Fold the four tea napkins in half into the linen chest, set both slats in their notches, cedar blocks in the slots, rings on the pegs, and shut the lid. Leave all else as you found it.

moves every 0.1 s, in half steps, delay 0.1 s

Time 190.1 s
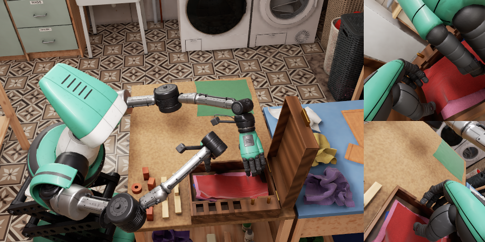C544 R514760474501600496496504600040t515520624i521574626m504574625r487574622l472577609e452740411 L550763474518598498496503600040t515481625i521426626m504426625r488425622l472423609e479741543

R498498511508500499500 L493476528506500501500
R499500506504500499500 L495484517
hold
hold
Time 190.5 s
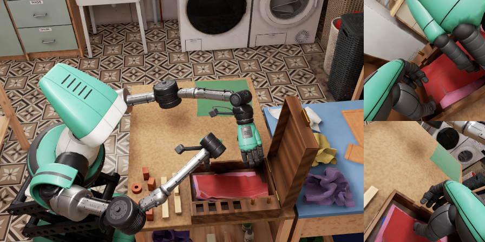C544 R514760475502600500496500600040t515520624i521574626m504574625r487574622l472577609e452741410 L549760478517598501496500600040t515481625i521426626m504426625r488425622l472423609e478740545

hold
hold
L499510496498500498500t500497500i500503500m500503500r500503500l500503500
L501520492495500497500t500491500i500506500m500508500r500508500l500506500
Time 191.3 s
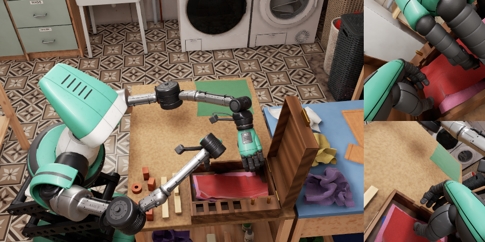C544 R514760475502600500496500600040t515520624i521574626m504574625r487574622l472577609e452741410 L550767475520598495497506600023t515472625i521433626m504434626r488435622l472431609e480744549

L505538485491502496500t500498500i500503500m500502500
L504540487491502496500t500495498i500504499m500502499
L503540491t501489497i500507498m500504499e503520514
L504538497t500502500i500499500m500501500
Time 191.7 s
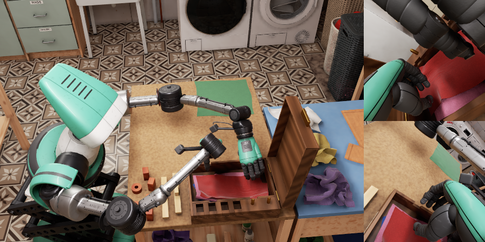C544 R514760475502600500496500600040t515520624i521574626m504574625r487574622l472577609e452741410 L552776472523597489499512599011t516465623i521440624m504437625r488436622l472434609e481751552

R498498500 L502532500i500497501m500499501
L500526500t499507502
L500514500
hold
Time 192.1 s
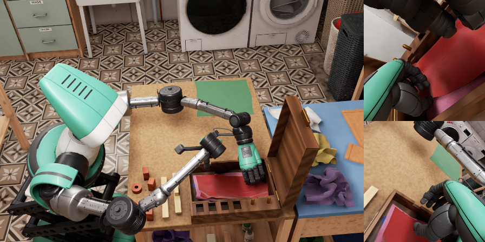C544 R513760475502600500496500600040t515520624i521574626m504574625r487574622l472577609e452741410 L552782472523597489499512599017t515470624i521437625m504437625r488436622l472434609e481754553

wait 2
L500500498
L501500496
L501500496
L503498493
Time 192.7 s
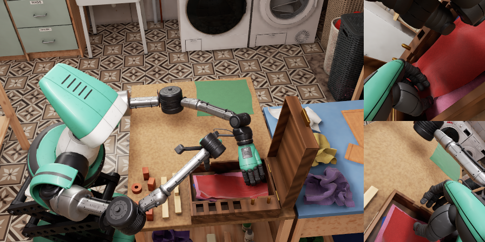C544 R513760475502600500496500600040t515520624i521574626m504574625r487574622l472577609e452741410 L552782471523597489499512599018t515470624i521437625m504437625r488436622l472434609e481754552

L503498491
L503500491
L503500491
L503500491
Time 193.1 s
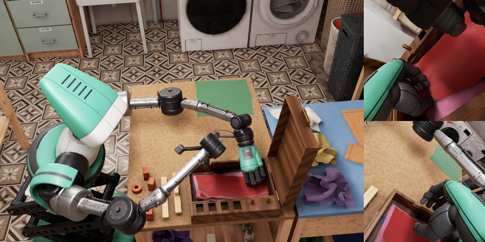C544 R513760475502600500496500600040t515520624i521574626m504574625r487574622l472577609e452741410 L553782469523597489499512599018t515470624i521437625m504437625r488436622l472434609e481753549

L504500491
L504500491
L503500491
L503498491t500500501
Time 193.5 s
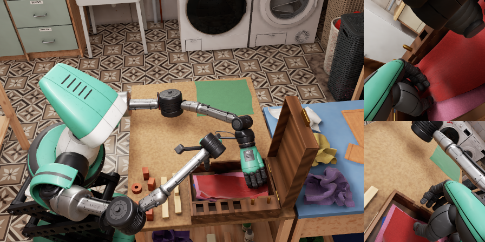C544 R513760475502600500496500600040t515520624i521574626m504574625r487574622l472577609e452741410 L554782468523597489499512599018t515470624i521437625m504437625r488436622l472434609e481753547

L504498491
L502500489
L503500491
L503500493t501498499
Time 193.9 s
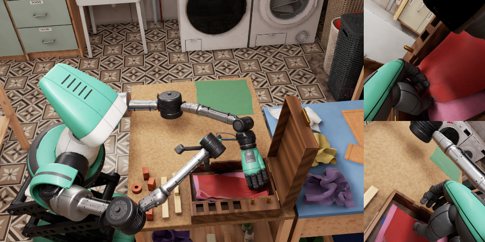C544 R513760475502600500496500600040t515520624i521574626m504574625r487574622l472577609e452741410 L555782466523597489499512599019t515471625i521437625m504437625r488436622l472434609e481753544

L503500493
L503500495
L502500498
hold
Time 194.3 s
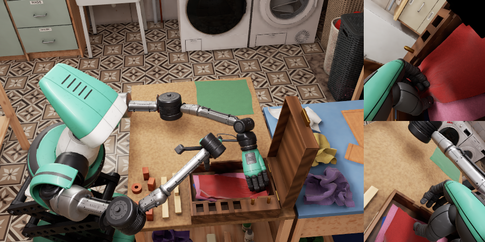C544 R513760475502600500496500600040t515520624i521574626m504574625r487574622l472577609e452741410 L555782465523597489499512599017t515469624i521437625m504437625r488436622l472434609e480752541

hold
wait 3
L500500498
hold
Lt500501500
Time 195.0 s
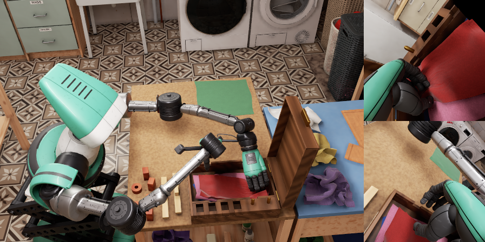C544 R513760475502600500496500600040t515520624i521574626m504574625r487574622l472577609e452741410 L555782464523597489499512599018t515470624i521437625m504437625r488436622l472434609e480752541

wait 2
L498488500
L498476502
L499464504
L497460507
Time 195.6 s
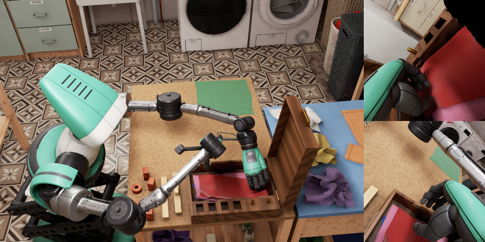C544 R514760475502600500496500600040t515520624i521574626m504574625r487574622l472577609e452741410 L555778465523597489499512599018t515470624i521437625m504437625r488436622l472434609e480750540

L494460513502498502500
L488462523507498503500
L485462527509498504500
L485462527509498504500
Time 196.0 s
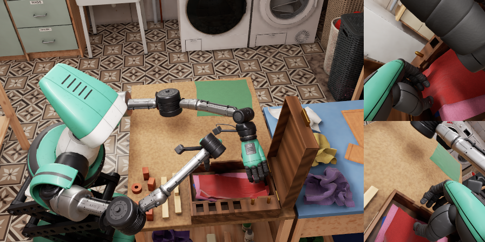C544 R514760475502600500496500600040t515520624i521574626m504574625r487574622l472577609e452741410 L554771468522597492498509600018t515470624i521437625m504437625r488436622l472434609e480747541

L484464525509498504500
L486468523509498504500
L487472521507498505500
L491478516507500503500
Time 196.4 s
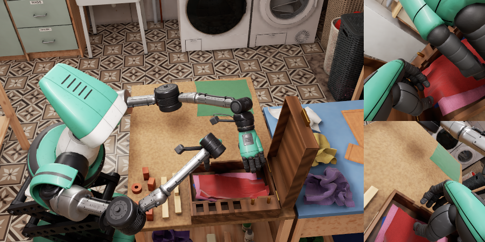C544 R513760475502600500496500600040t515520624i521574626m504574625r487574622l472577609e452741410 L550763474518598499496502600018t515470624i521437625m504437625r488436622l472434609e479742544

L494486509
L496494503502500502500
hold
hold
